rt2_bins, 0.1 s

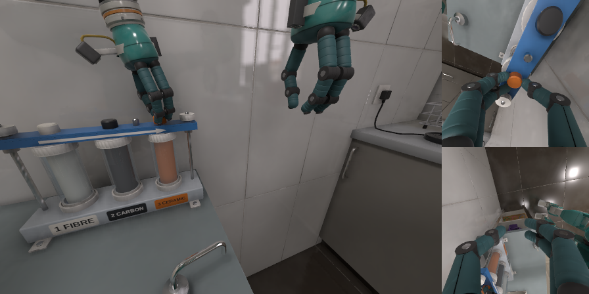R 469 -157 1042, 0 -1 -100, -98 -19 1, 31, tips 0 -25 146, 12 23 147, -12 23 146. L 535 109 1010, 6 -18 -98, 77 64 -7, 17, tips 0 18 145, 12 -17 147, -12 -15 146. Base. Camera 201 -4 1075, 92 -4 -39, -5 -100 0

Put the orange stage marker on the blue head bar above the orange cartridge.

0 128 128 128 128 128 128 191 128 128 128 128 128 128 128 128 128 128 128 128 128 128 128 217 128 131 129 128 125 129 128 126 129 128 128 128
